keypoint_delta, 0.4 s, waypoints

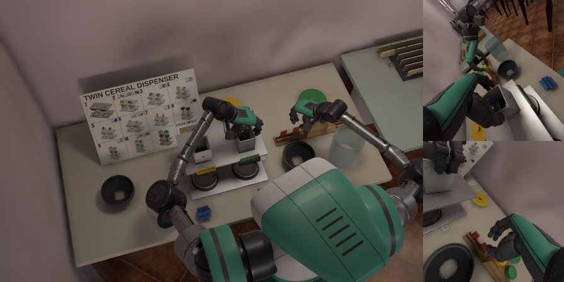R 285 1550 977, -6 100 1, -61 -5 79, 15, tips 15 32 124, 24 61 125, 7 62 125, -10 40 66, -21 39 59. L 85 1489 896, -1 100 1, -96 -1 -27, 60, tips 15 -9 124, 24 -84 125, 7 -84 125, -10 -42 56, -22 -42 51. Base. Camera 2464, -2 86 50, 100 2 0

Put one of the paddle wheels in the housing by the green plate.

R500500500t500500500i500499500m500500500r500500500l500500500 L500500500488500497512500503t500506500i500494500m500494500r500501508l501502507 B500500500
